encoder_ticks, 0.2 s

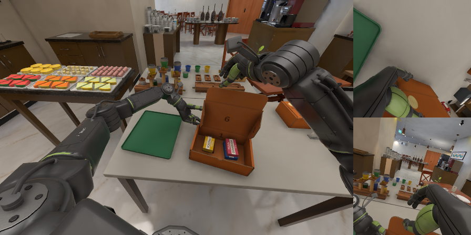R joints 80 14 -52 100 39 -79 67, 557 67 1133, 30 47 -83, 92 10 38, 31, tips 15 24 125, 24 70 125, 7 70 126, -10 40 66, -21 39 60. L joints 70 38 -72 60 124 -70 93, 591 120 910, -5 -100 -2, -12 -2 99, 94, tips 15 8 124, 23 -101 126, 6 -101 125, -10 -40 66, -21 -39 60. Torso joints 364. Base. Head 25 42. Camera 100 37 1340, 67 31 -67, 42 -91 0
2959,2209,1451,3188,2488,1148,2812,31,15,24,125,24,70,125,7,70,126,-10,40,66,-21,39,60,2849,2476,1226,2735,3461,1253,3110,94,15,8,124,23,-101,126,6,-101,125,-10,-40,66,-21,-39,60,364,0,0,2048,2331,2526

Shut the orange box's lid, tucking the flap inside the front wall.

2932,2217,1442,3201,2468,1164,2816,22,15,29,125,24,65,125,7,64,126,-10,40,66,-20,39,60,2849,2476,1226,2735,3461,1253,3110,94,15,7,124,23,-101,126,6,-101,126,-10,-40,66,-21,-39,59,364,0,0,2048,2330,2527
